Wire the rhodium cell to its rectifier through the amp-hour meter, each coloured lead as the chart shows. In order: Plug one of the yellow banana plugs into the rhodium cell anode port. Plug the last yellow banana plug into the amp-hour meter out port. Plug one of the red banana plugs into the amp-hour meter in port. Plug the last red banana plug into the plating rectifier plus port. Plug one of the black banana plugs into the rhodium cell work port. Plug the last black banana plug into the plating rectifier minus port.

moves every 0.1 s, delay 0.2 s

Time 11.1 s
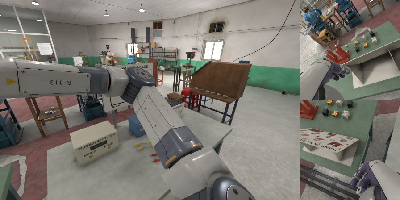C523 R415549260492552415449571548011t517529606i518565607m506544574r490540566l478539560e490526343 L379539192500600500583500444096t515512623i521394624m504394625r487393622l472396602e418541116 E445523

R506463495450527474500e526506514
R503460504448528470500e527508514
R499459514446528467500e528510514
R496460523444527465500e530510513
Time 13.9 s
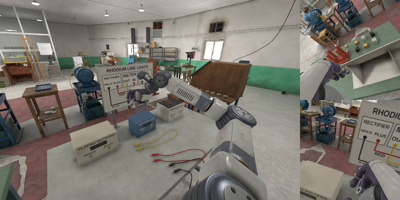C523 R477568390456588480439488579011t517529606i518565607m506544574r490540566l478539560e579562345 L379539192500600500583500444096t515512623i521394624m504394625r487393622l472396602e418541115 E445523

R524512505495501496500
R514507503497500498500
R506504501
hold
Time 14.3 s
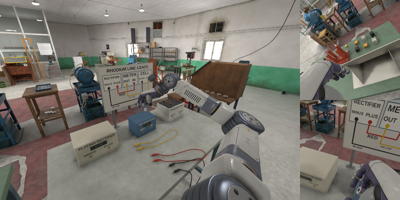C523 R489574392462588473440499580011t517529606i518565607m506544574r490540566l478539560e584565341 L379539192500600500583500444096t515512623i521394624m504394625r487393622l472396602e418541115 E445523

R500500500
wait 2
R500501500
R500503500e499503501 L500503500e500503500
R500508500e499508501 L500508500e500508500
R500513500e499513501 L500514500e500514500
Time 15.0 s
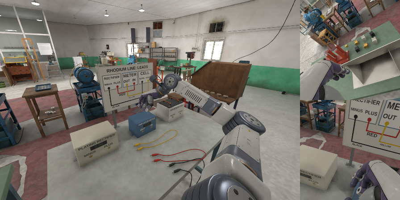C523 R490575392462588472440499580011t517529606i518565607m506544574r490540566l478539560e584565341 L379539192500600500583500444096t515512623i521394624m504394625r487393622l472396602e418541115 E445523

R500518500e500518500 L500519500e500519500
R500523500e500521500 L500523500e500523500
R500527500e500524500 L500527500e499527500
R500528500e500524500 L500527500e499527500
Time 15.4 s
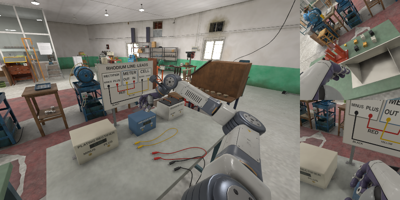C523 R490575392462588472440500580011t517529606i518565607m506544574r490540566l478539560e584565341 L379539192500600500583500444096t515512623i521394624m504394625r487393622l472396602e418542115 E445523

R500527500e500524500 L500527500e500526499
R500523500e500522500 L500522500e500522500
R500522500e499522500 L500522500e500522500
R500521500e499521501 L500521500e500521500
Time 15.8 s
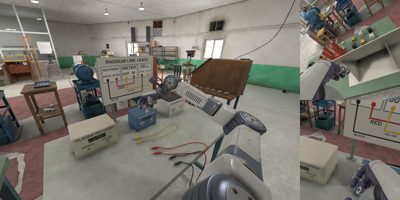C523 R490577392462588472440500580011t517529606i518565607m506544574r490540566l478539560e585566341 L379540192500600500583500444096t515512623i521394624m504394625r487393622l472396602e418543115 E445523

R500522500e500521500 L500522500e500522500
R500522500e499522501 L500521500e500522500
R500522500e499522501 L500522500e500522500
R500521500e499522501 L500522500e500522500
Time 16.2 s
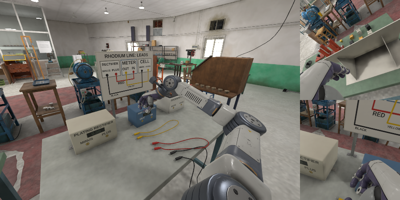C523 R490577392462588472440499580011t517529606i518565607m506544574r490540566l478539560e585566341 L379540192500600500583500444096t515512623i521394624m504394625r487393622l472396602e418543115 E445523

R500523500e500522500 L500523500e500523500
R500523499e500523500 L500523500e500523500
R500523500e499523500 L500522500e500522500
R500520500e499521501 L500520500e500520500
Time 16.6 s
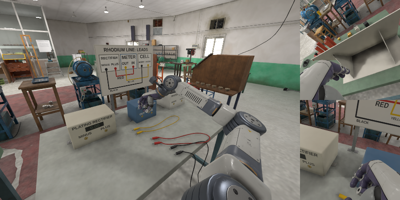C523 R490577392462588472440499580011t517529606i518565607m506544574r490540566l478539560e585566341 L379540192500600500583500444096t515512623i521394624m504394625r487393622l472396602e418543115 E445523

R500521500e500519500 L500520500e500521500
R500522500e500521500 L500523500e500523500
R500522500e499523501 L500523500e500522500
R500520500e499522501 L500521500e501520500
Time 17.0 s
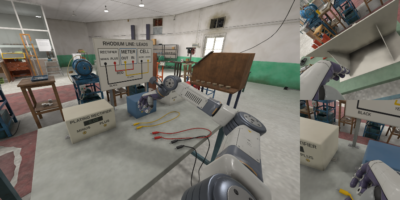C523 R490577392462588472440499580011t517529606i518565607m506544574r490540566l478539560e585566341 L379540192500600500583500444096t515512623i521394624m504394625r487393622l472396602e418543115 E445523

R500522500e500522500 L500521500e500522500
R500523500e500522500 L500522500e500523500
R500522500e499523501 L500523500e500523500
R500519500e498522501 L500519500e501519500
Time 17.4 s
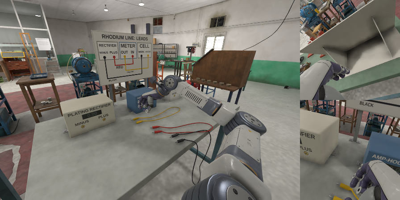C523 R490577392462588472440500580011t517529606i518565607m506544574r490540566l478539560e585566341 L379540192500600500583500444096t515512623i521394624m504394625r487393622l472396602e418543115 E445523

R500514500e498519502 L500514500e501514501
R500509500e499512501 L500508500
hold
hold
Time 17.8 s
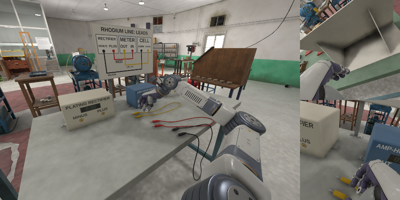C523 R490575392462588472440499580011t517529606i518565607m506544574r490540566l478539560e584566341 L379539192500600500583500444096t515512623i521394624m504394625r487393622l472396602e418542115 E445523

hold
hold
hold
R497507498499502499500
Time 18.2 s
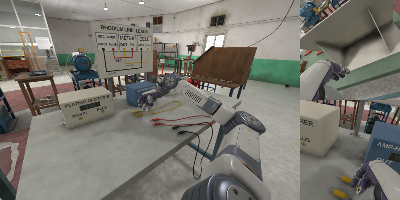C523 R490575392462588472440499580011t517529606i518565607m506544574r490540566l478539560e584565341 L379538192500600500583500444096t515512623i521394624m504394625r487393622l472396602e418541116 E445523

R493514496499503499500
R491520495500504500500
R492521496500503500500
R494520498500502500500
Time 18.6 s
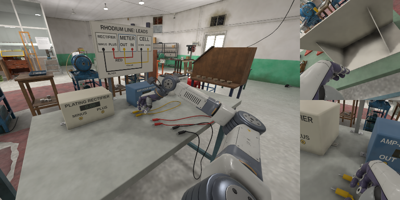C523 R488578391462588472442501582011t517529606i518565607m506544574r490540566l478539560e584565341 L379538192500600500583500444096t515512623i521394624m504394625r487393622l472396602e418541116 E445523

R496515500
R499508500
hold
R499507500
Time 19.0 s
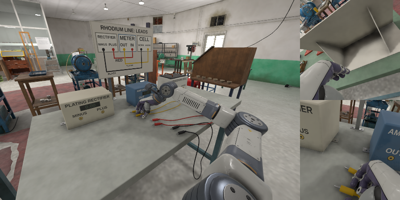C522 R486584391461588474444499583010t518529606i518565607m506544574r490540566l478539560e585566340 L379539192500600500583500444096t515512623i521394624m504394625r487393622l472396602e418541116 E445523

hold
Rt499499502i499500501r499500500
Rt499504501i500496501
hold
Ri501495500
Ri500495500r501500500
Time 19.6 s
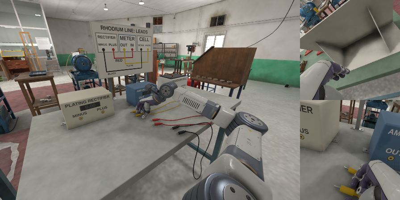C522 R486584391461588475444499583010t518530606i518565607m506544574r490540566l478539560e585566340 L379539192500600500583500444096t515512623i521394624m504394625r487393622l472396602e418541116 E445523

Rt499502501
Rt499498501i500496501
Rt499496501i500496501
Rt499499500i500499500
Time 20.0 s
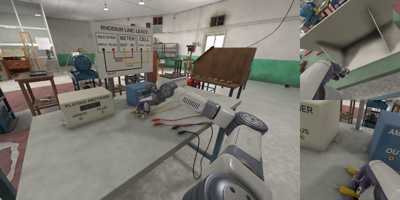C522 R486584391461588474444499583003t518534606i518559607m506544574r490540566l478539560e585566340 L379539192500600500583500444096t515512623i521394624m504394625r487393622l472396602e418541116 E445523

Rt500504499i501497498m500500499r500500498l501500498
Rt500507498i501495497m500500497r500500497
R502503501t500508497i501494497l501500497
R504494502m500500497r500500497
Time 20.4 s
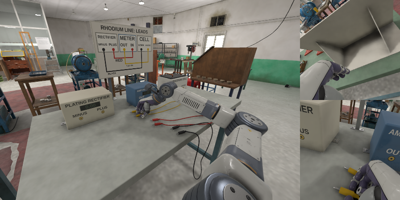C522 R486584391461588475444499583003t518533605i519557607m506544574r490540566l479539559e585565340 L379539192500600500583500444096t515512623i521394624m504394625r487393622l472396602e418541116 E445523

R510484507501504500500i501494498m500500497r500500497l501500497
R520474512505510500500t500507497m500500497r500500497
R532472519508515499500t501504498i501495498m500500497r500500497l500500498
R543474527510519498500t500502500i500497499m500500497r500500497l500500498e509510490
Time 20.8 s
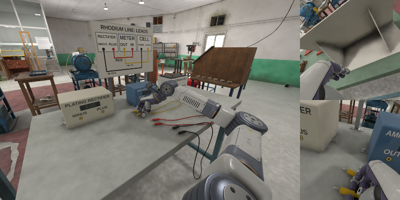C523 R488581392461589475445500584000t518535605i519557607m506544570r490540562l479539556e586565340 L379538192500600500583500444096t515512623i521394624m504394625r487393622l472396602e418541115 E445523

R550478533511520498500m500500497l500500498e510510489
R553482536511520498500t500503499m500500497r499501498l500501498e511508488
R555487537511521498500t501505498i501496498m500501498e511506488
R555489538511521498500t501506497i501495497m500501498l500501499e509506489 L500500500
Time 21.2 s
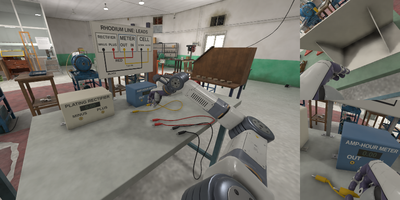C523 R503571403459591496466489593001t518534606i518557608m506544566r491540559l479540553e589569336 L379539192500600500583500444096t515512623i521394624m504394625r487393622l472396602e418542116 E445523

R555492539511521498500i501494497r500501499l500501499e508505490
R554494540512520498500t500507496i501493496e506504492
R554497541512520498500r500501499l500501499e504503495
R552498541512520498500t501508496i502493496r500501499e503502496
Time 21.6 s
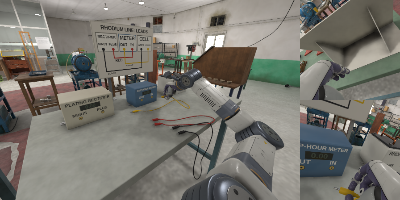C523 R525566419463591520493475597001t518535606i519557608m506545563r490541557l478541552e593571332 L379539192500600500583500444096t515512623i521394624m504394625r487393622l472396602e418541116 E445523

R552500541511521498500e500500500
R552502543512521498500t501508497r500502499e498498503
R550503544512521498500e496497505
R548506545512521498500e492495510
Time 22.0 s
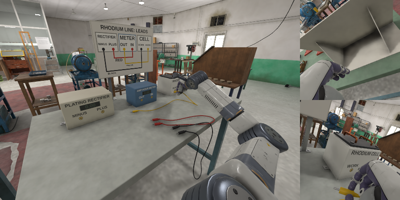C523 R546565436474587543519461590000t518535606i520557608m506545563r490542556l478542551e594571330 L379538192500600500583500444096t515512623i521394624m504394625r487393622l472396602e418541116 E445523

R546508547512521498500e487492516
R543511549512521497500e481491521
R534513547512520497500
R523516543512521498500
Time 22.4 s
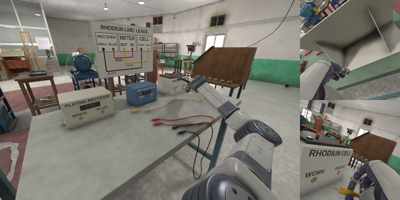C523 R567567455491579561541448574000t518535606i520557608m506545563r490543556l478542551e591569334 L379538192500600500583500444096t515512623i521394624m504394625r487393622l472396602e418541116 E445523

R511516534511519498500
R501514525509516498500
R496510515507511498500
R496504507
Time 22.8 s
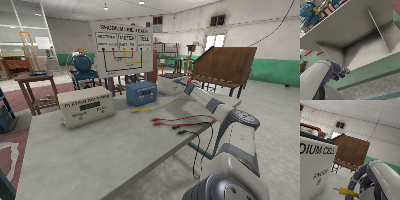C523 R578572472511569571557437552000t518535606i520557608m506545563r490543556l478542551e580564344 L379538192500600500583500444096t515512623i521394624m504394625r487393622l472396602e418541116 E445523

R499501502t501505497i500495497m500500499
Rt500503498i499496498
Rm500500501r500499501
Ri500497499l501499501
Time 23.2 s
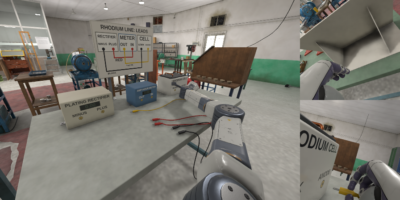C523 R577574476519564574561433542000t518535606i520557608m506545563r490543556l478542551e574561349 L379538192500600500583500444096t515512623i521394624m504394625r487393622l472396602e418541116 E445523

Rm500500502r500499502
R499500500
hold
hold
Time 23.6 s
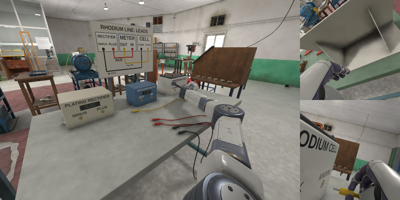C523 R577574476519564574561433543001t517535606i519557608m506545564r490542557l479541552e573561349 L379538192500600500583500444096t515512623i521394624m504394625r487393622l472396602e418541116 E445523

hold
hold
R495499505501501501500
R491499510502502502500
R490499511
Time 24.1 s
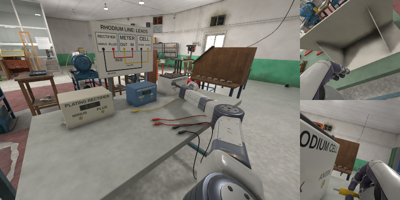C523 R577574476519564574561433542001t517535606i519557608m506545564r490542558l479541552e573561349 L379538192500600500583500444096t515512623i521394624m504394625r487393622l472396602e418541116 E445523

R494500507
R498500504
R498500503
R498500503
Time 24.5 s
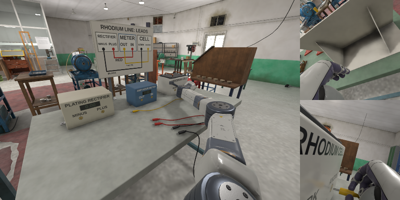C523 R574574480519563575563433540001t517535606i519557608m506545564r490542558l479541552e568559352 L379538192500600500583500444096t515512623i521394624m504394625r487393622l472396602e418541116 E445523

R497500503
R498500503
R497500503
hold
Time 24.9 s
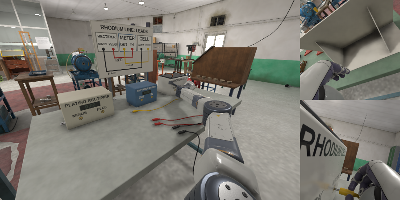C523 R573574481519563575563433540001t517535606i519557608m506545564r490542558l479541552e565559353 L379538192500600500583500444096t515512623i521394624m504394625r487393622l472396602e418541116 E445523

Rt501504499i500496498
Rt502505498i501495497r499501499
Ri501494497m500500499
Rt502506498l500501499
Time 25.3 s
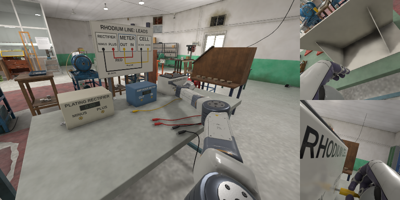C522 R573574481519563575563433540001t517535606i518557608m506545564r490542558l479541552e564559354 L379538192500600500583500444096t515512623i521394624m504394625r487393622l472396602e418541116 E445523

R498500502t502511495i502489494
R496500503t503518490i504484489m500500501l500500501
R493500504t503520488i504482487m501500500l500499500
R490500506t504521488i504481487m500500499r500500499l500500499
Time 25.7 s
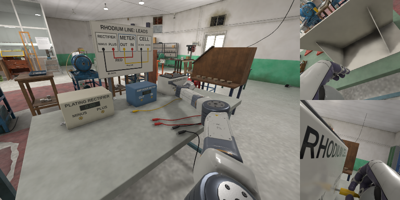C522 R573574482519563575563433540001t517535606i519556608m506545564r489543557l478542551e564559354 L379538192500600500583500444096t515512623i521394624m504394625r487393622l472396602e418541116 E445523

R488500507
R487500507
R486500508
R486500509
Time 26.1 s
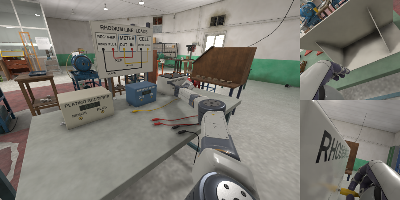C522 R571574483520563575563433540000t516536606i519557608m506545563r490543556l478542551e561558355 L379538192500600500583500444096t515512623i521394624m504394625r487393622l472396602e418541116 E445523

R486500508
hold
hold
hold
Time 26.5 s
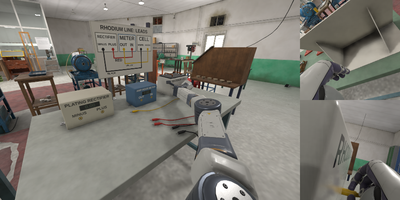C522 R570574484520563575563433539000t514537605i519557608m506545563r490543556l478542551e557558357 L379538192500600500583500444096t515512623i521394624m504394625r487393622l472396602e418541116 E445523

hold
R495500502
R500500499
R502500498500499500500
R502499498
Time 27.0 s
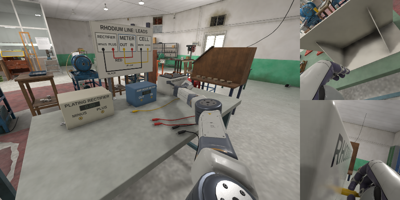C522 R570574484519563575563433540000t514537606i519557609m506545563r490543556l478542551e558558356 L379538192500600500583500444096t515512623i521394624m504394625r487393622l472396602e418541116 E445523

hold
Rt504518489i504482487
Rt504519488i504481487
Rt504520487i504481486
hold
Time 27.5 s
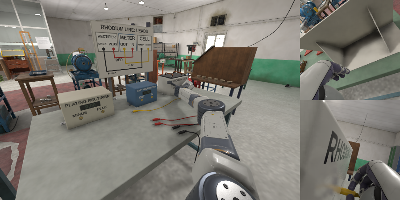C523 R571574483519563575563433540000t516536606i518557609m506545563r490543556l478542551e561558355 L379538192500600500583500444096t515512623i521394624m504394625r487393622l472396602e418541115 E445523

Rt502511494i502489494
R501499499t499500500i500499500
Rt500498500i500502500
R500500500t500496500i499504500
R500497498t501492501i499509499m500499503r500499502l500499501
R501491494t501492501i499508499m500499507r500499504l501497503
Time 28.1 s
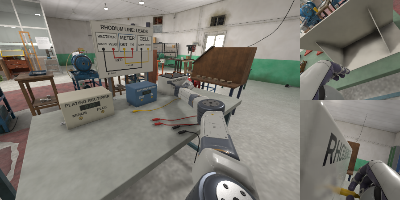C523 R571574483519563575563433540002t515535607i518557609m506545563r490543556l478542551e561558355 L379538192500600500583500444096t515512623i521394624m504394625r487393622l472396602e418541116 E445523

R500485487498497500500t502497500i500505499m500498507l501498505
R497480480496492501500i500501500m500500506r500499506
R488480472493486501500m500500505
R477482465491482501500i500499500r500499505l500501503
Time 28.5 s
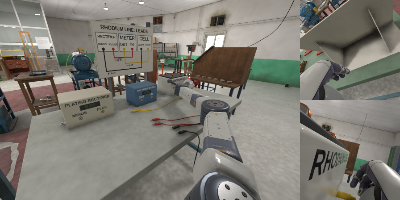C523 R571571481518564575562434541013t516527607i517566608m506543569r490542559l478539554e565558353 L379538192500600500583500444096t515512623i521394624m504394625r487393622l472396602e418541115 E445523

R465486459489479501500
R458489456489478501500m500500501l500500502e525520479
R454493455488478501500
R452496456488477502500l501500501
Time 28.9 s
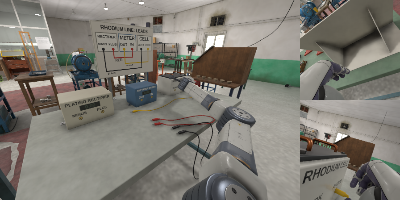C523 R563564468502572569552440561011t518528607i518565608m506543573r490540565l478540557e580563344 L379538192500600500583500444096t515512623i521394624m504394625r487393622l472396602e418541116 E445523

R451499458488477501500l501500501
R450500458488477501500
R449501459487478501500l500499501
R449502459487478502500
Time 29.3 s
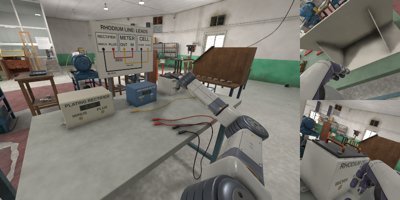C523 R544562449482582555531452582011t518529607i518565608m506543574r490540566l479540559e587569339 L379539192500600500583500444096t515512623i521394624m504394625r487393622l472396602e418541116 E445523

R449504460487478502500e497499503
R449505460487478502500e495498505
R448506460487477501500e493496507
R448507461488478501500e492493508
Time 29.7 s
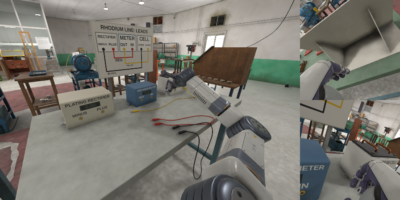C523 R524563432468588534506466594011t518529607i518565608m506543574r490540566l478539560e587569338 L379538192500600500583500444096t515512623i521394624m504394625r487393622l472396602e418541116 E445523

R448510462488478502500e490493509
R449512463487478502500e489492510
R453513467487478502500
R459514472488478501500
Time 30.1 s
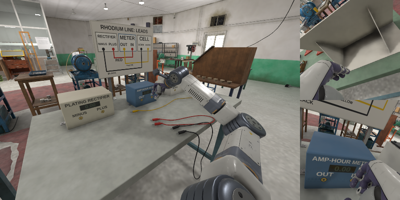C523 R503566415460591508477481596011t518529607i518565608m506543574r490540566l478539560e584567341 L379538192500600500583500444096t515512623i521394624m504394625r487393622l472396602e418541116 E445523

R468515479489480501500
R478516487490483501500
R488512494493489501500
R495507498
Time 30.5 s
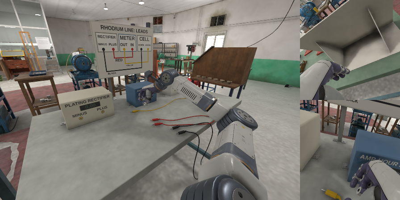C523 R487571402460590482450495587011t518529607i518565608m506543574r490540566l478539560e579563345 L379539192500600500583500444096t515512623i521394624m504394625r487393622l472396602e418541116 E445523

R499502499499498501500
hold
hold
R496507500500505500500
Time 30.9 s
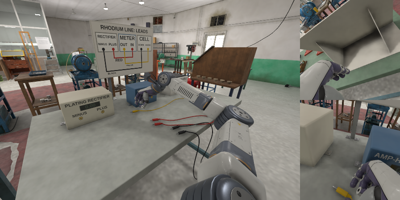C523 R484574400462588473442500581011t518529607i518565608m506543574r490540566l478539560e578562346 L379539192500600500583500444096t515512623i521394624m504394625r487393622l472396602e418541116 E445523

R493513499500510500500
R491519498500513500500
R493520499501512499500
R495519500500508499500
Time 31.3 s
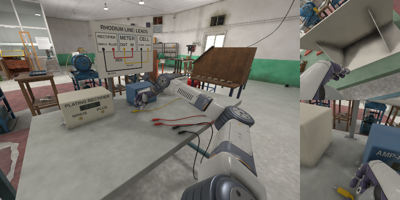C523 R483577400460588475447500585011t518529607i518565608m506543574r490540566l478539560e578562346 L379539192500600500583500444096t515512623i521394624m504394625r487393622l472396602e418541116 E445523

R497515501
R499508502
R500504502500500500500
Ri499501500
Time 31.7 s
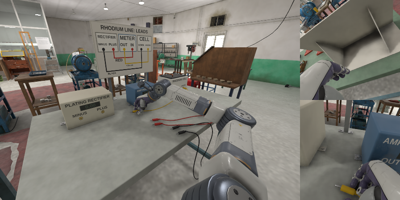C522 R480583400458589480457500590010t518529607i518564608m506543574r490540566l478539560e579563345 L379539192500600500583500444096t515512623i521394624m504394625r487393622l472396602e418541116 E445523

Ri499502500
Rt499500500
Rt499505500i500496500
hold
hold
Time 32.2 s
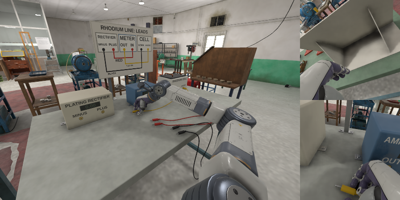C522 R480584400458589480457499590010t518529606i518564607m506543574r490540566l478539560e579563345 L379539192500600500583500444096t515512623i521394624m504394625r487393622l472396602e418541116 E445523

Ri500496501
R500503500t499502501i500496501
Rt499498501i500496501
Ri500499500
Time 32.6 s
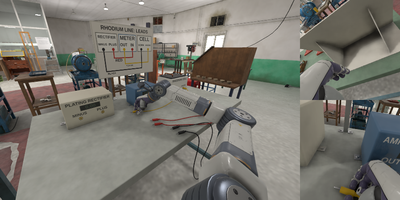C522 R480584401458588480457499590003t518534606i518559608m506543574r490540566l478539560e579563345 L379539192500600500583500444096t515512623i521394624m504394625r487393622l472396602e418541116 E445523

Rt500501498i501498498m500500499r500500499l501500499
Rt500505497i501495497m500500497r500500497l501500497
Rt500507497i501494497
R500500500m500500497r500500497l501500497
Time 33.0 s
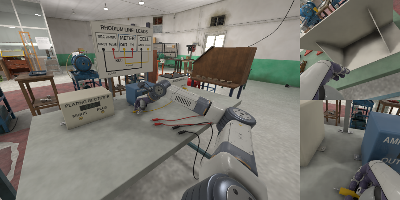C522 R480584401458588480457500590002t518533605i519557607m506543573r490540565l479539559e579563345 L379539192500600500583500444096t515512623i521394624m504394625r487393622l472396602e418541116 E445523

R501495499t500507498i501494498m500500497r500500497l501501497
R502488499498506500500m500500497
R503481498496515501500t501504499i501496499m500500497r500500497l500500498
R505476498493523502500t500502499i500497499m500500497r500501497l500500498
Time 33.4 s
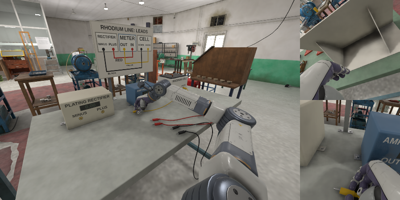C523 R481583400458588480457500590000t518535605i519557607m506543569r490540561l479540555e579563345 L379539192500600500583500444096t515512623i521394624m504394625r487393622l472396602e418541115 E445523

R508472498492528502500m500500497l500501498
R513469499491530501500t500503498
R520467500491531501500t501505498i501496498m500501498r500501498l500501499
R527474505491531501500i501495497m500501498l500501499
